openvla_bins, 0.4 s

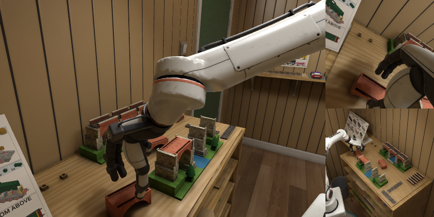R -83 176 500, -2 95 33, -67 -25 70, 68, tips 21 22 176, 34 111 178, 9 111 178, -14 58 93, -31 56 84. Base. Camera 417, 2 -95 -32

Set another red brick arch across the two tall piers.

128 131 129 128 128 128 128 128 128 128 128 128 128 128 128 128 128 128 128 128 128 128 128 128 128
